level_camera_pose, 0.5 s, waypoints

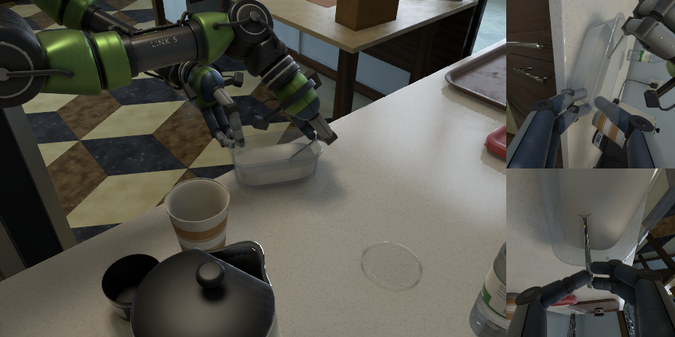R 110 468 670, 44 87 22, -46 0 89, 0, tips 0 -9 130, 12 8 131, -12 8 131. L -44 476 680, 47 55 -69, 31 -84 -45, 6, tips 0 14 145, 12 -13 146, -12 -5 144. Camera 534, -2 63 78, 100 2 0
R527617418544587522454500589000t500500500i500500500m500500500 L489619420547555431531416455006t500500500i500500500m500500500

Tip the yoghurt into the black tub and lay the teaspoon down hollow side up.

R528617418t500505496i500496498m500497498 L489619420547555431531416455000t500495498i500503499
